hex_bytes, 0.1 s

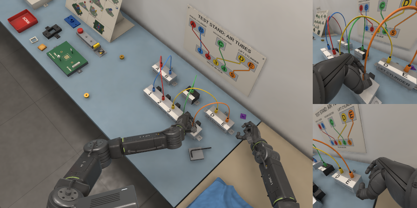R 346 1148 555, -61 64 46, 60 0 80, 17, tips 14 19 90, 14 59 91, 5 37 62, -8 34 55, -18 33 50. L 158 1171 598, 67 73 16, 22 1 -98, 0, tips 17 -30 89, 16 -47 89, 6 -37 57, -8 -34 51, -18 -34 46. Base. Camera 1235, -1 86 51, 100 1 0

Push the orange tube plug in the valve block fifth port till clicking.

800800800800800800CA58008008008008008008008008008008008008008008007FF7F6814800800800FFF800800800800800800800800800800800800800800800800800800
